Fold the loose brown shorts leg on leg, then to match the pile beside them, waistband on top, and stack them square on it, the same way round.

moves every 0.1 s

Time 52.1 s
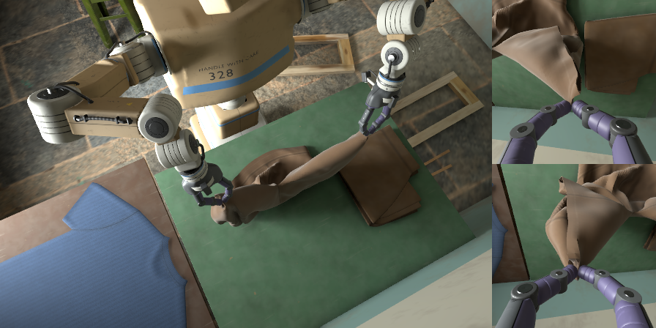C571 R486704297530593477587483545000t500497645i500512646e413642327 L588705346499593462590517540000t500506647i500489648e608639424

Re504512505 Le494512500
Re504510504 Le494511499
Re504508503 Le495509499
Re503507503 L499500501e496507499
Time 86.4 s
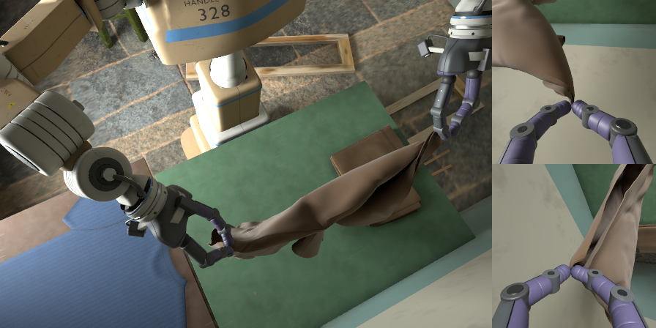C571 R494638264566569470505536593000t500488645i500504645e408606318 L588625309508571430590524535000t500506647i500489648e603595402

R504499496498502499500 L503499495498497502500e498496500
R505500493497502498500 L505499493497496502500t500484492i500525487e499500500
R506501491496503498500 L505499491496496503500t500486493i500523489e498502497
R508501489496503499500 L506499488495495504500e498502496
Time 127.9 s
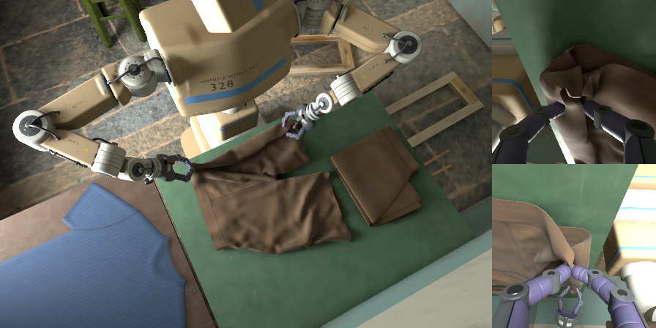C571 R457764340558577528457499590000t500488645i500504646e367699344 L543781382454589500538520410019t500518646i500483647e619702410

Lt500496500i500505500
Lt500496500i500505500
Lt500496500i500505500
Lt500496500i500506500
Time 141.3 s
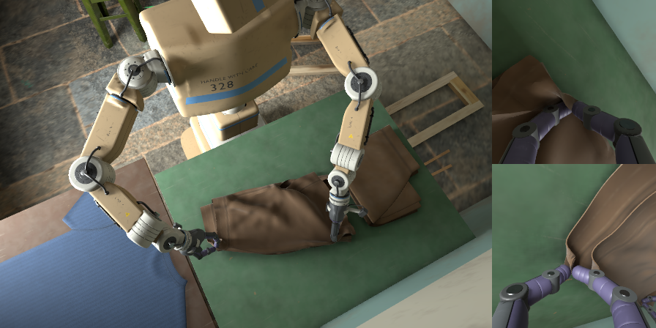C571 R478779276553585497560465572002t500488644i500506644e402707317 L577777282504574433461440430000t500507644i500492647e585699379

Rt500488502i500519502 Lt500518502i500484498
Rt500494501i500510502 Lt500508500i500489500
Rt500499501 Lt500501500i500496500
Rt500501500 Li500500501
Ri500499500
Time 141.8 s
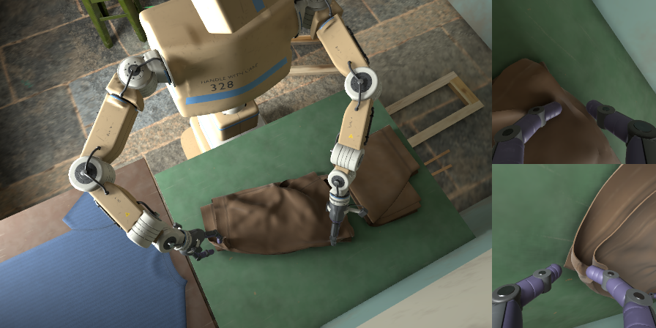C571 R478779276553585497560465572027t500478646i500522647e402707317 L577777282504574433461440430027t500522646i500478647e585699379

hold
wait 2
R500496502 L500496503
R499492502500500501500 L500492504500500501500
R496486502499498502500 L501486506501499502500
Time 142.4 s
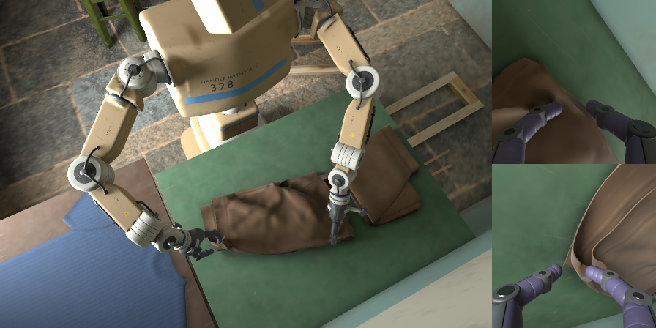C571 R477778276552585497560466573027t500478646i500521647e402707317 L577775283504574433462440430027t500522646i500479647e586698379

R495480502498497503500 L501481508502499502500
R494477503498496504500 L500477510502499503500
R493475504497495505500 L501476513503498504500
R495476506497493505500 L503476515504497505500
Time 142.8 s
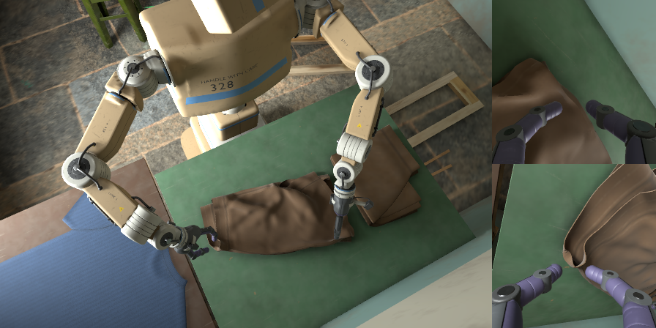C571 R474768277548588496556473578027t500478646i500521647e401701316 L577766287502577436466440427027t500522646i500479647e590691382

R496477506497492505500 L503477517505496506500
R497477507496492505500 L503478518505495506500
R497479508496491506500e507482497 L504479519505494506500
R496480507496490506500e508480498 L505480520506494507500e506484508
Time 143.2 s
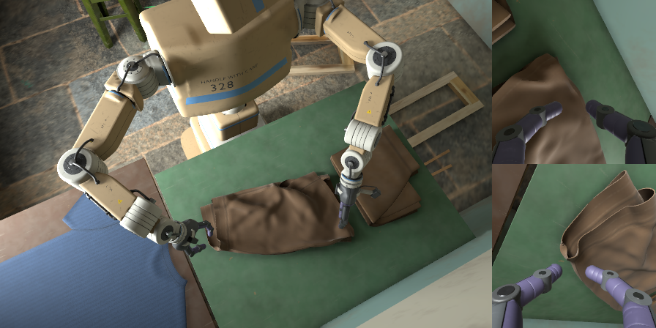C571 R472759279541591497547482586027t500478646i500521647e402695316 L578757295499582442478443421027t500522646i500479647e595684386

R497480507496490505500e507480499 L506480522507493508500
R497481508497489505500e508480499 L507480523507492508500
R497482509496488506500e509479500 L507482525508492508500
R497483509496488506500e508478501 L508484526508491508500
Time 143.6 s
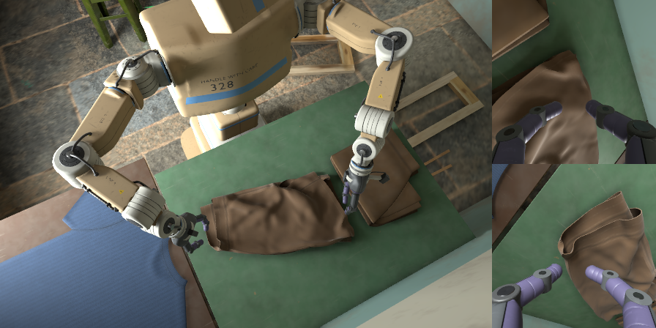C571 R471753282535594498535489593027t500478646i500521647e404685316 L581750304496586450492450414027t500522646i500479647e599677391

R497484509496488505500e508478502 L508484527508490508500
R497484509496486505500e509480502 L510485529510489508500
R496486509496485506500e510482502 L510487531510488508500
R496488510497485506500e510480503 L510489532510487508500
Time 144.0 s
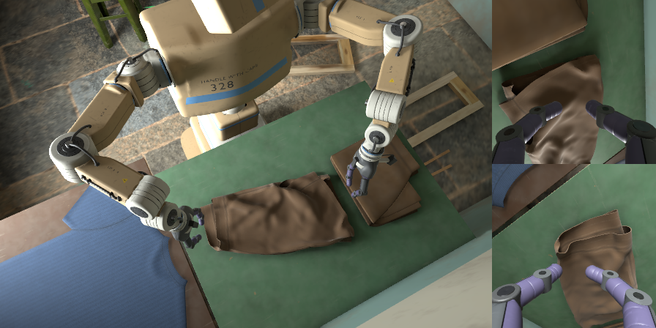C571 R468746286526596499513498599027t500478646i500521647e406677318 L585744318492592462516463408027t500522646i500479647e603672396

R497490510497485505500e509482503 L511490532511487508500
R498492509497486504500e508485503 L510493528510488506500
R497495507498489504500e508487503 L508495523508490505500
R498496505498492503500e507491502 L505497517506493503500
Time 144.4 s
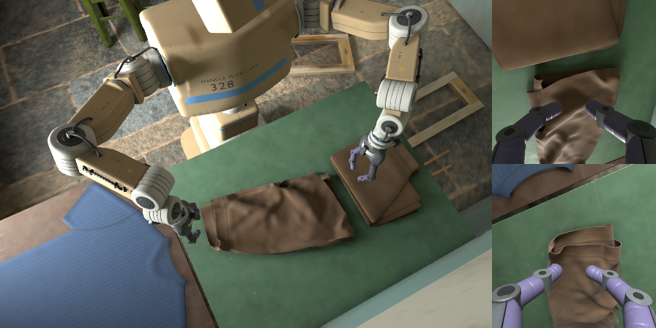C571 R467744288521598499496502600027t500478646i500521647e408670320 L589741328490595472532476408027t500522646i500479647e606670401

R499497504499495502500 L503498511504496502500
L501498506502498501500
hold
hold
L500499501
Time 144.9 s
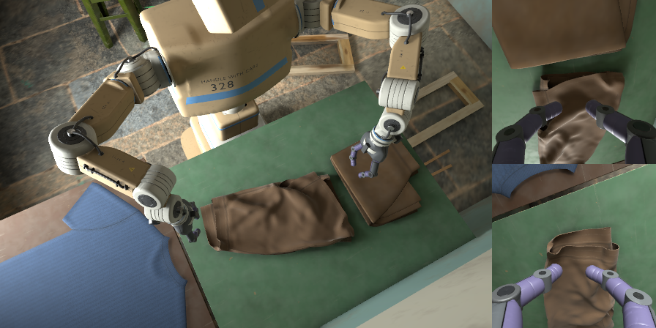C571 R467743289519598500491502600027t500478646i500521647e409668320 L590741330489596475536480409027t500522646i500479647e607670402

Lt500496500i500504500
L496502503502499500500t500493498i500510497
L491506505503499500500t500497500i500504500
L484512507505499500500t500492497i500511496e490499489
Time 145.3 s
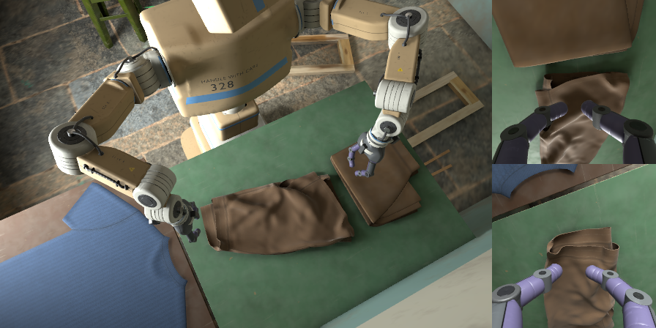C571 R467743289519598500491502600027t500478646i500521647e409668320 L588743331489597478538483409016t500517645i500485646e606670401

L478518509508498499500t500501501i500499501e486499485
L476523510509497499500i500497501e485505482
L476525510508497499500
L477526510507497499500i500497501
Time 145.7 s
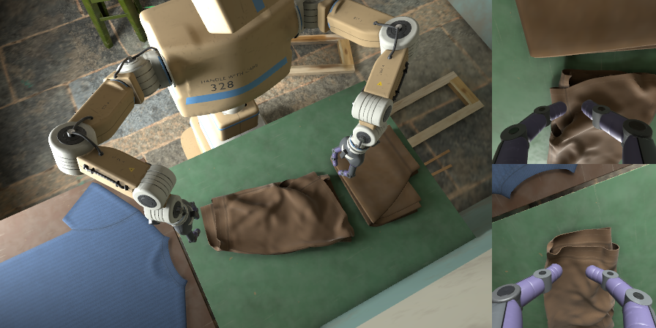C571 R467744289519598500491502600027t500478646i500521647e409668320 L577754335492599490541494409017t500517646i500483646e600672394

L479526509506498500500
L480527508504498500500
L481529507503499500500
L483529506502499500500
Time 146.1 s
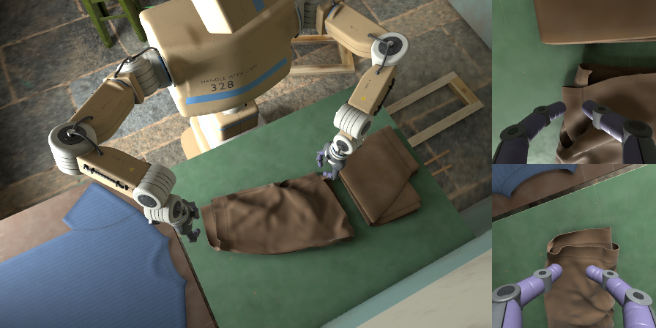C571 R467743289519598500491502600027t500478646i500521647e409668320 L569765338492600496543500410018t500517646i500483646e597679388

L485529506
L486529505
L488527504
L493520503
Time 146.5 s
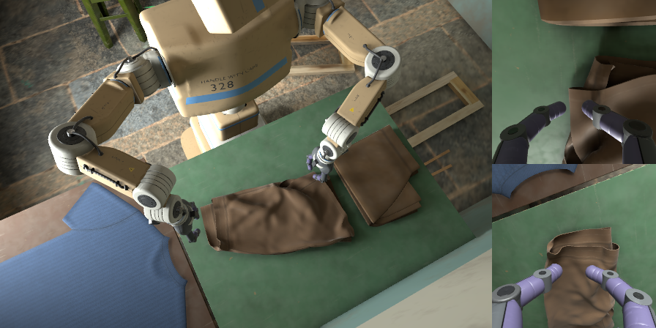C571 R467744289519598500491502600027t500478646i500521647e409668320 L563779340492600497544501410018t500517646i500483646e595687385

L496513503
L498505503
L499500502
hold
hold
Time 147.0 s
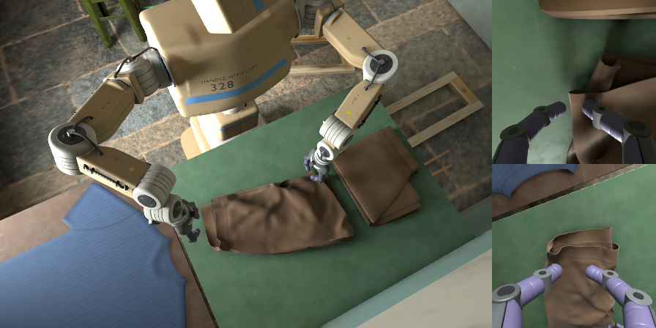C571 R467744289519598500491502600027t500478646i500521647e409668320 L562782340492600497544500410018t500517646i500483646e594690384

hold
L501500501
L501501501
L500501502
L500501502
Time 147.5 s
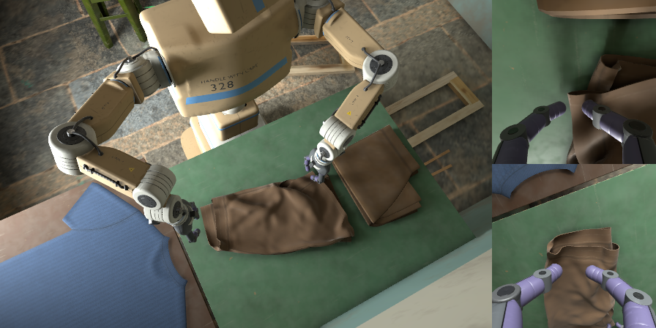C571 R467744289519598500491502600027t500478646i500521647e409668320 L562783340492600496544500410018t500517646i500483646e594690384

L500501502
L500502501
L500502502
L500499502t500501500
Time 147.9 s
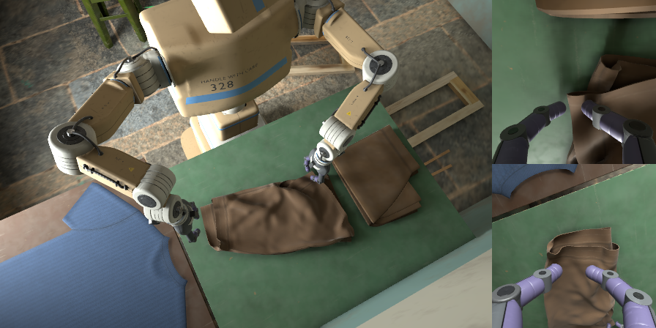C571 R467744289519598500491502600027t500478646i500521647e409668320 L562783340492600496544500410017t500517646i500483646e594690384

hold
hold
Lt500501501
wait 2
Lt500499500i500502500
Lt500495500i500505500
hold
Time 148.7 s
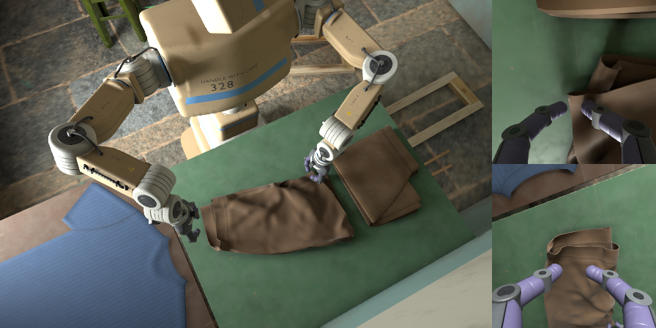C571 R467744289519598500491502600027t500478646i500521647e409668320 L562783340492600496544500410013t500515646i500485646e594690384

Lt500495500i500505500
Lt500495500i500505500
Lt500495500i500505500
Lt500495500i500505500
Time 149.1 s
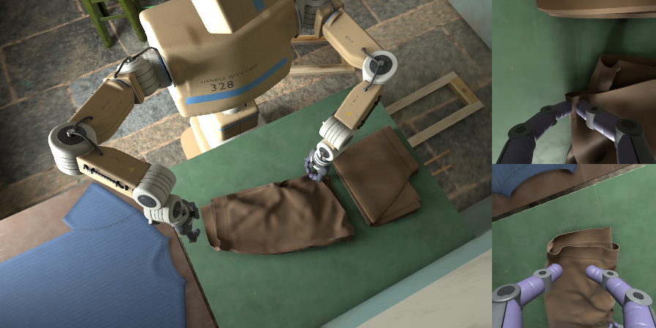C571 R467744289519598500491502600027t500478646i500521647e409668320 L562783340492600496544500410002t500509646i500491647e594690384

Lt500495500i500505500
Lt500495500i500506500
L501500502t500494499i500507499
L501501502t500499499i500508499
Lt500490495i500514493
Lt500481490i500528484
Lt500472484i500538473
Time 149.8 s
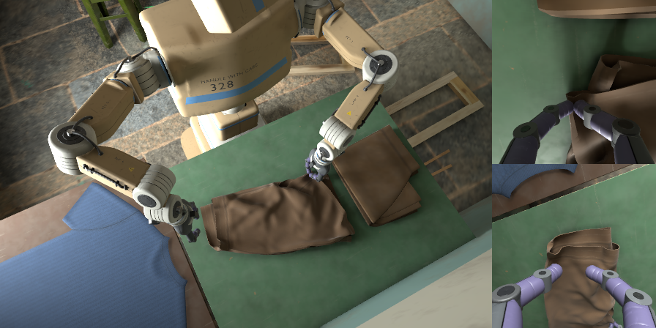C571 R467744289519598500491502600027t500478646i500521647e409668320 L562783340492600496544500410000t500507647i500492648e594690384

L500500501t500472484i500539473
hold
L500500502t500477486i500536475
hold
hold
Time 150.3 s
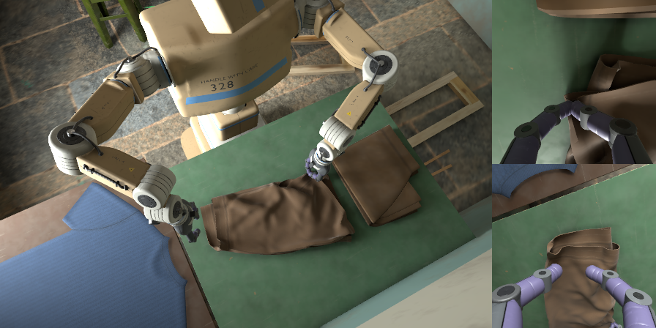C571 R467743289519598500491502600027t500478646i500521647e409668320 L562783340492600496544500410000t500503645i500494648e594690384

L500501502i500537474
hold
hold
L501500502
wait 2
L501496502
L502491503
L504486503
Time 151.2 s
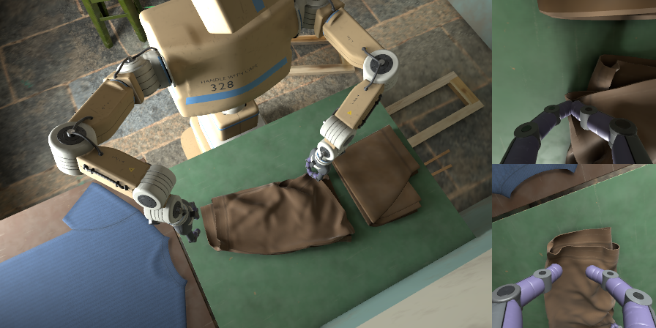C571 R467744289519598500491502600027t500478646i500521647e409668320 L562782340492600496544500410000t500503645i500494648e595689384

L507483504
L510487505
L513492505
L517496504
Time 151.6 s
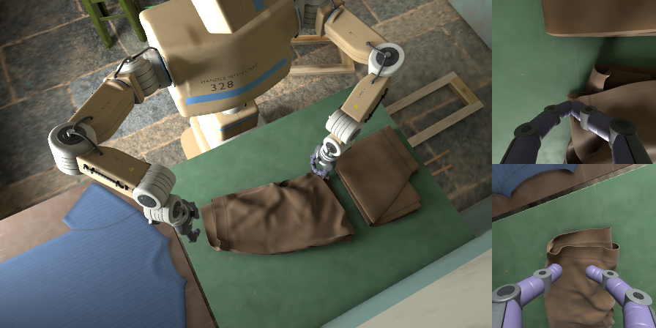C571 R467743289519598500491502600027t500478646i500521647e409668320 L566776341492600496544500410000t500503645i500494648e598686387

L518499504t500486493i500525486
L516503503t500488494i500522488
L512507502t500493496i500515492
L506509501t500497497i500509495
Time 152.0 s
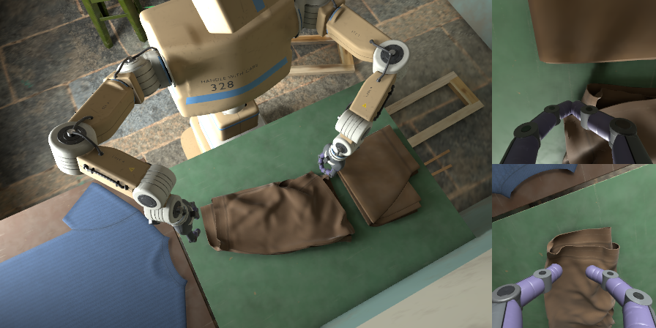C571 R467743289519598500491502600027t500478646i500521647e409668320 L573778342492600497544500410000t500504645i500493648e601687389

L503508501t500501499i500504498
L502504501t500499499i500505497
Lt500499499
hold
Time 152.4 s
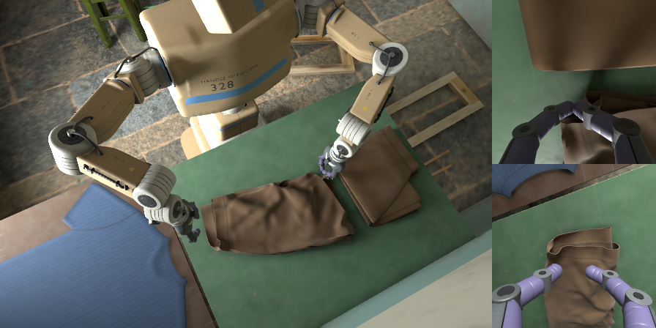C571 R467743289519598500491502600027t500478646i500521647e409668320 L574781342492600496544500410000t500506645i500493647e601689389

Li500504498
L499498501
L496494500500501500500
L493490499
L489487498
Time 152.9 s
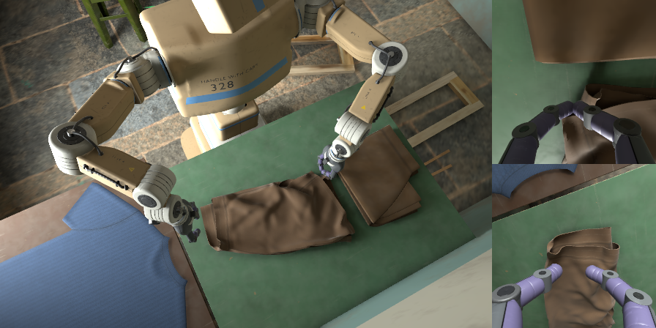C571 R467743289519598500491502600027t500478646i500521647e409668320 L572778341492600497543500410000t500506645i500493647e600687389

L486486497
L485491497
L485498496
L484505496
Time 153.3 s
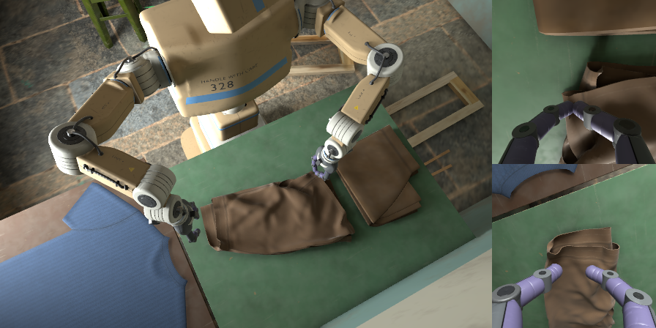C571 R467743289519598500491502600027t500478646i500521647e409668320 L565776339492600497543500410000t500506645i500493647e596686386

L485510496
L489511497
L493510499
L496506500
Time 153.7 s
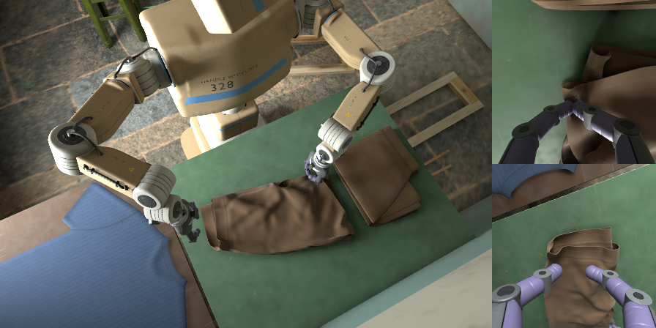C571 R467744289519598500491502600027t500478646i500521647e409668320 L561781338492600497543501410000t500506645i500493647e592689383

Lt500489495i500517491
Lt500480489i500530481
Lt500476486i500535475
hold
Li500535475
L500499502t500478487
L500500502i500536476
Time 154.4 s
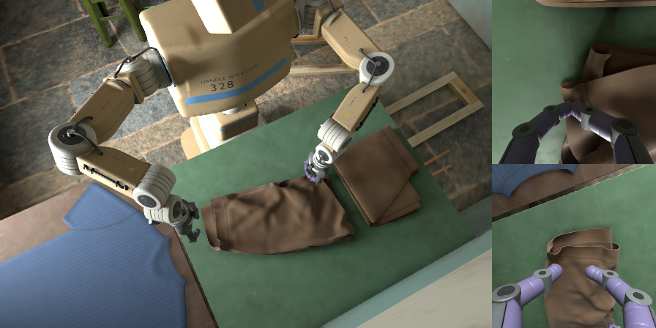C571 R467744289519598500491502600027t500478646i500521647e409668320 L560781337492600497543500410000t500503644i500494646e592690383

Li500536475
L501501501
L500502502t500477487i500537475
L500501502
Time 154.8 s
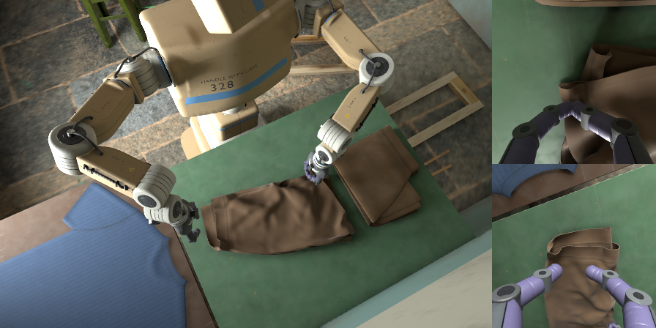C571 R467744289519598500491502600027t500478646i500521647e409668320 L560782337492600497543500410000t500503644i500494647e592690382

L500501502
L500501502
L501501502
L501501501
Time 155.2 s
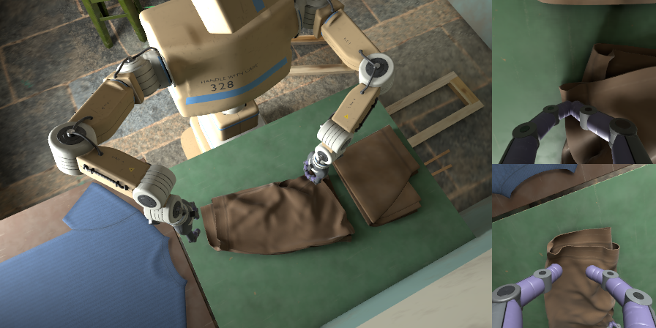C571 R467744289519598500491502600027t500478646i500521647e409668320 L560783337492600497543500410000t500502645i500493647e592691382

L500501501
L500501502
L501499502
hold
L500499501
hold
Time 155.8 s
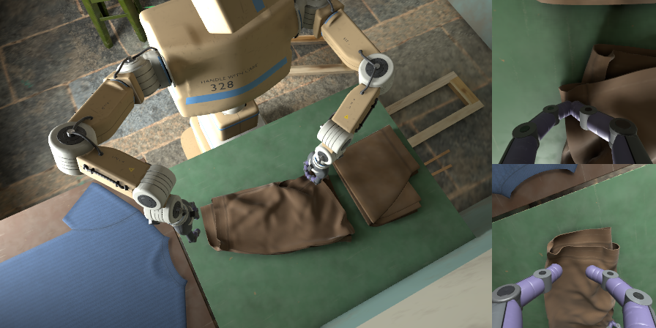C571 R467744289519598500491502600027t500478646i500521647e409668320 L560783337492600497543500410000t500502645i500493647e592691382

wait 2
L501499502
L504499503
L507500504
L509500505
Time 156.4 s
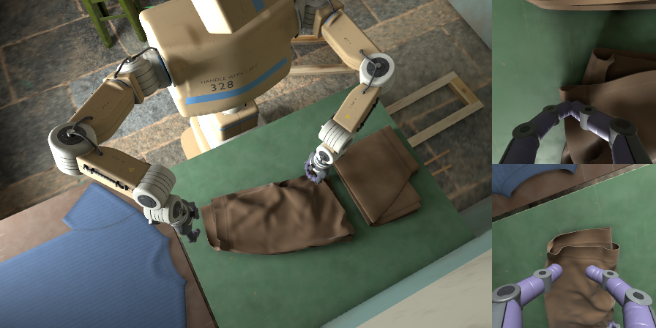C571 R467744289519598500491502600027t500478646i500521647e409668320 L561783338492600497543500410000t500502645i500493647e593691383

L508500505
L508500505
L509500505
L509500505
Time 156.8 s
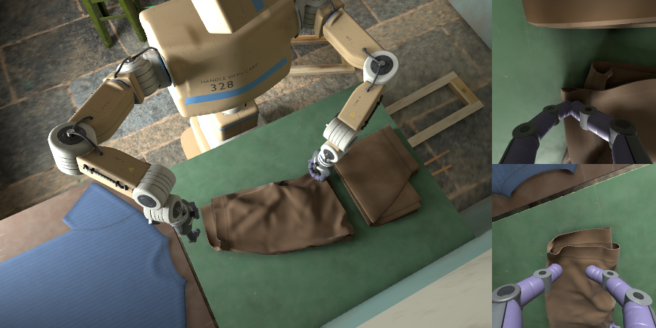C571 R467744289519598500491502600027t500478646i500521647e409668320 L565783339492600497543500410000t500502645i500493647e596691385

L509500505
L509500505
L508500505
L508501505
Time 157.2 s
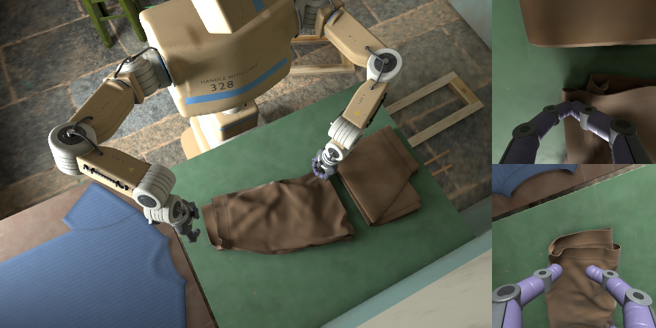C571 R467744289519598500491502600027t500478646i500521647e409668320 L569783341492600497543500410000t500502645i500493647e598691387

L508501505
hold
hold
L501500502
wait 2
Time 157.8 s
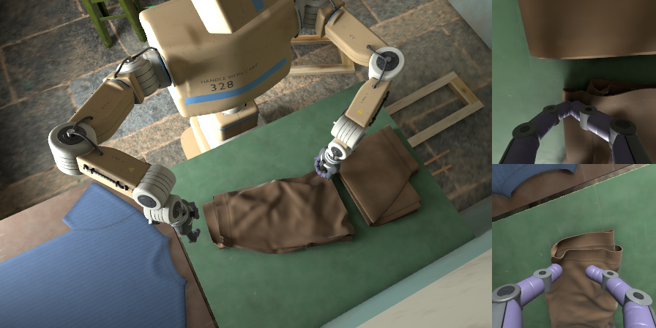C571 R467744289519598500491502600027t500478646i500521647e409668320 L570783341492600497543500410000t500503645i500493647e599691388

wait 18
L500499501
hold
hold
hold
R501500502500501500500t500490500i500510500 L501500502t500480488i500535477
R502501502501503500500t500489500i500511500 Lt500496495i500517489
R503504502501506501500 Lt500519501i500488499
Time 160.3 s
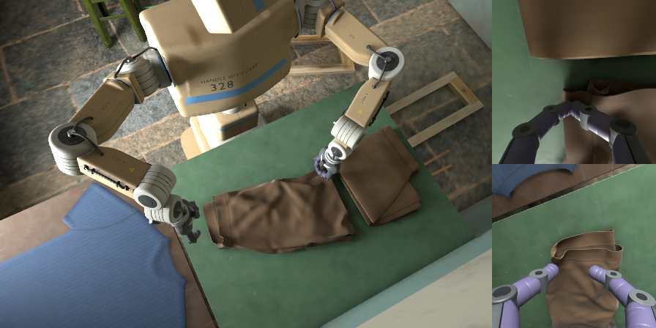C571 R467744289519598500493502600040t500471646i500527647e409669320 L570783341492600497543500410000t500503645i500493647e599691387

R504506502502509501500 Lt500526502i500473500
R505509503503513501500 L500498502t500526502i500471501
R505512502503516501500 L500495502t500528500i500479501
R506513502504516502500 L500494501500499500500t500522499
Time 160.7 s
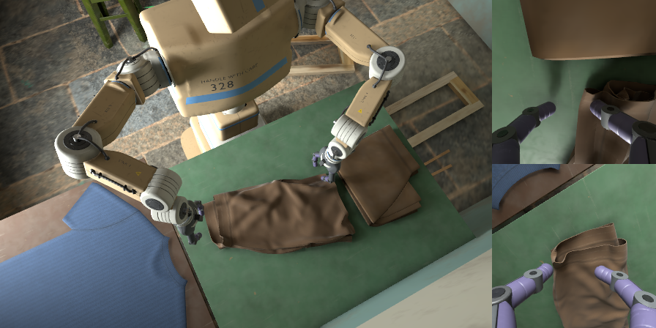C571 R469749289518598500512498599048t500467646i500532647e411671318 L571783342492600497543500410046t500531646i500468647e599690388

R506513503504517502500 L500492501t500517499
R506513503503517501500 L500491502
R505512503503517501500 L500490502t500503500
R505511502503516501500 L500489502t500495501
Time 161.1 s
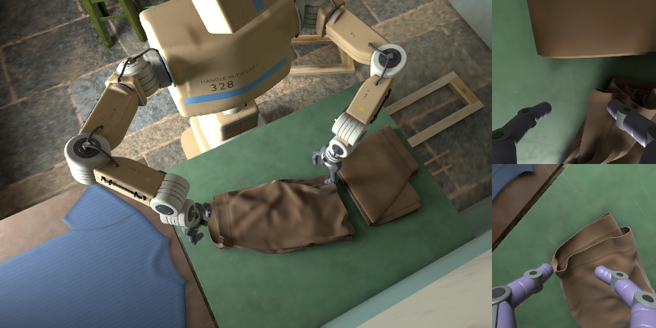C571 R471754290516599502533493594048t500467646i500532647e415675316 L571780342492600497544500410064t500547645i500466647e600689388

R505511502503516502500 L500488502t500490501
R505511502503516502500 L500488503499500500500t500490501
R504511502503515501500 L500487503
R503510502502514501500 L501484505499500501500t500497500
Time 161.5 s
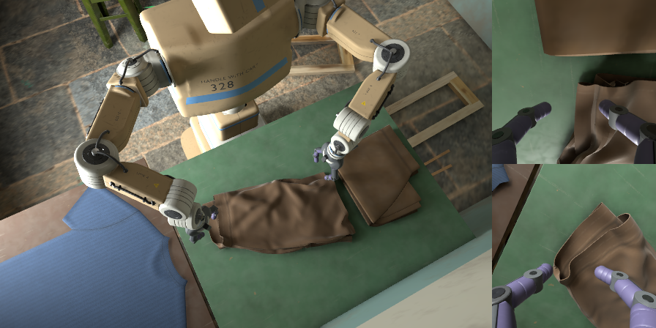C571 R473760290514599503555490583048t500467646i500532647e418679314 L571775342492600496544499410055t500537646i500466647e601686390

R503509502502514501500 L502481507498501501500
R504509503502514501500 L504478510496501502500t500499500
R504509503502514501500 L505476513496501503500
R503508502502513501500 L506473515495502503500
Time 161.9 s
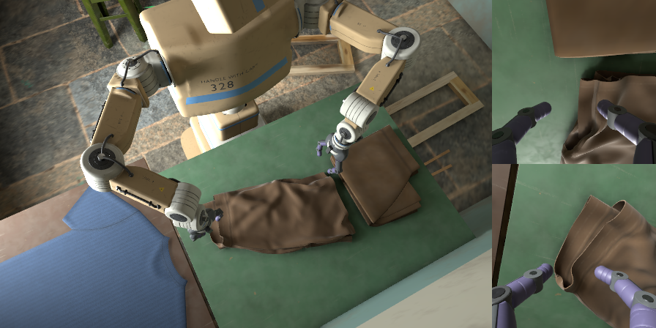C571 R475764290513599504572488569048t500467646i500532647e420682313 L572767345490599491543496410053t500535646i500466647e607681396

R503508501502513501500 L506471516494502503500
R503508502502513502500 L507468519493502504500
R502508502502512501500e509503499 L507467520493502504500
R502507502501511501500e506503499 L508466520492502504500
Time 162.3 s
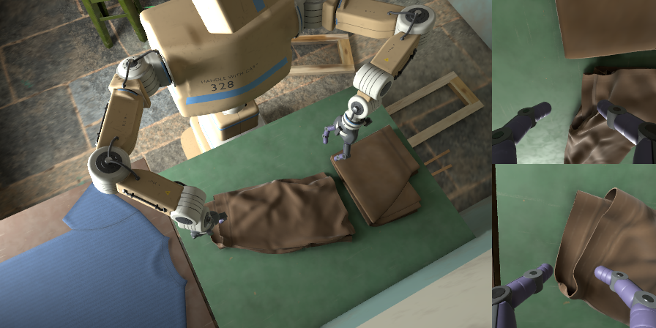C571 R476769291511599505585488551048t500467646i500532647e423684312 L575752353484597481540488409053t500535646i500466647e616676411

R501506501501510501500 L507466519492503505500
R501504501501508501500 L506472516494502504500
R501503501501507500500 L505478513496502503500e506494524
R500502501 L503484510497501502500
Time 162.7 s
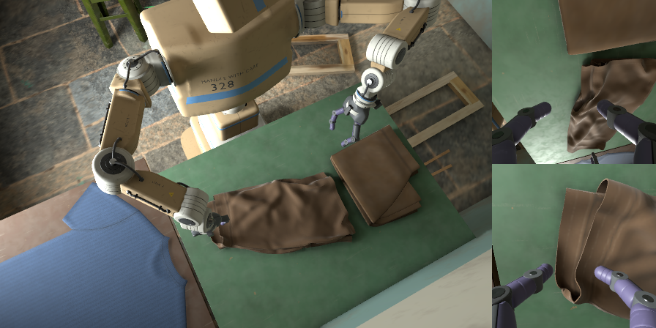C571 R477772291511599505591488539048t500467646i500532647e424686312 L578740360478593471538481410053t500535646i500466647e621674426

R499500501500502500500 L501490506
L500495503
hold
R499499501
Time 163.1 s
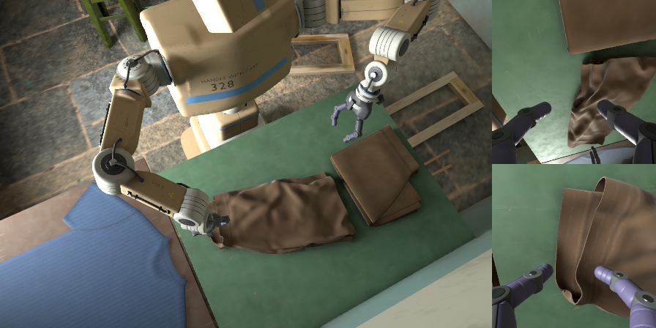C571 R477772291511599505592488537048t500467646i500532647e424687312 L579738361477593470538480410053t500535646i500466647e622673429

hold
L499499501499500500500
hold
R499499501
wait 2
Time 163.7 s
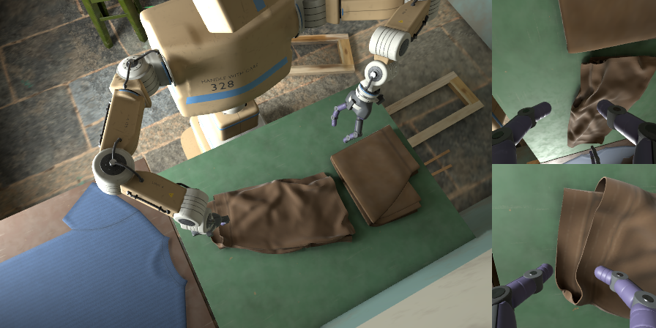C571 R477772291511599505592488537048t500467646i500532647e424687312 L579738361477592469538480410053t500535646i500466647e622674429

R499504501500501500500t500498500i500502500
R498509502499501501500
R498512503499501502500t500498500i500502500
R498514503
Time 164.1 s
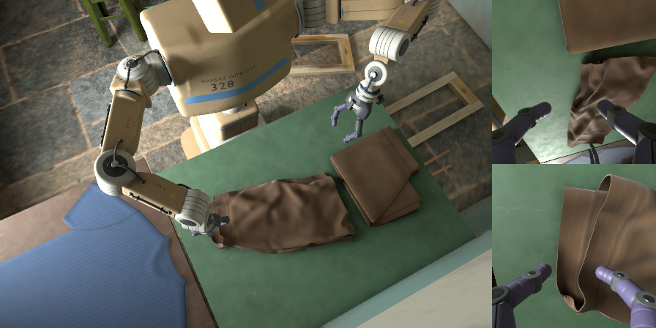C571 R477775291510599505593489536051t500466646i500533647e425689312 L579738361477592469538480410053t500535646i500466647e622674429

R499513503499501501500
R499510503499501501500
R499505502
hold
